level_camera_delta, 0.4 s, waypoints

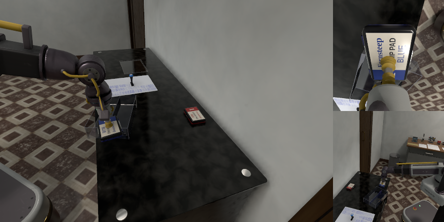R -175 376 428, 8 100 0, -80 6 -60, 0. Camera 471, 2 58 81, 100 -3 0

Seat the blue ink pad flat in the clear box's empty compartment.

R437505654510545477500
